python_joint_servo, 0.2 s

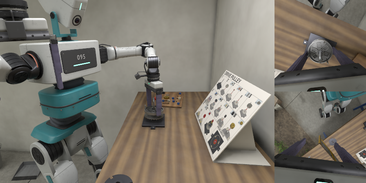R joints 143 70 -105 113 -58 115 -106, 320 -339 1160, 0 1 -100, 44 90 1, 128. L joints 93 56 -100 118 -92 82 -69, 398 236 890, 0 0 -100, -76 64 0, 106. Torso joints 361. Camera 765 -570 1273, -48 83 -30, 87 49 -5
right.servo_j([2.498, 1.228, -1.825, 1.967, -1.009, 2.008, -1.856])
right.gripper.move(0.128)
left.servo_j([1.618, 0.979, -1.751, 2.054, -1.613, 1.437, -1.196])
left.gripper.move(0.106)
torso.move(0.361)

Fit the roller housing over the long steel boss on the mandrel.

left.servo_j([1.619, 0.982, -1.751, 2.058, -1.614, 1.438, -1.196])
left.gripper.move(0.121)
